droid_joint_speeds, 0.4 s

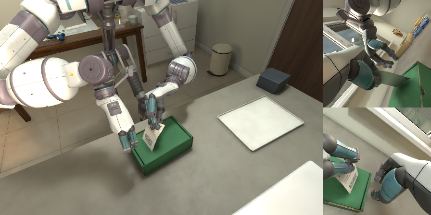R joints 70 60 -54 130 36 -87 70, 626 -247 922, 0 0 -100, 98 -18 0, 30, tips 21 33 153, 30 83 155, 6 84 155. L joints 43 20 -37 119 -134 34 141, 639 -141 938, 61 -50 -62, -8 74 -67, 0, tips 21 -50 153, 27 -64 155, 6 -62 154. Torso joints 455. Base. Camera 1005 -344 1420, -61 39 -69, 58 82 -5

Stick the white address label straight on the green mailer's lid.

[0.00, 0.00, 0.00, 0.00, 0.00, 0.00, 0.00, 0.74, 0.000, 0.000, 0.000, 0.000, 0.000, 0.000, 0.000, 0.000, 0.000, -0.05, 0.18, -0.04, -0.06, 0.32, -0.34, -0.16, 1.00, 0.000, 0.000, 0.000, 0.000, 0.000, 0.000, 0.000, 0.000, 0.000, 0.001, 0.000, 0.000, 0.000]
